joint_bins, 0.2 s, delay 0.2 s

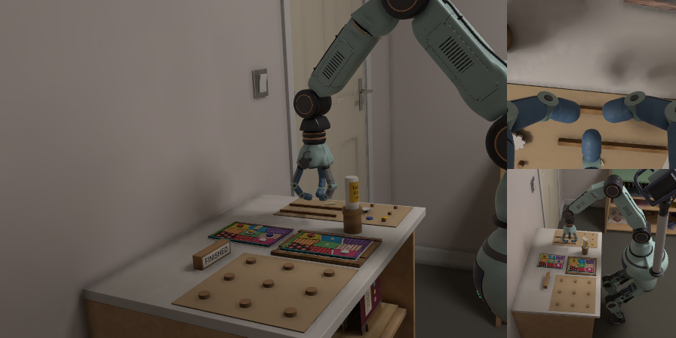R joints 15 20 108 5 42 14, 430 -114 857, 0 1 -100, 85 -53 -1, 23, tips 0 -20 132, 17 10 133, -17 10 132. Torso joints 194. Base. Camera 50 1199 1253, 38 -90 -22, -93 -37 -7

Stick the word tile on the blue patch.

146 137 114 132 134 116 42 128 128 128 128 128 128 128 128 128 128 128 128 128
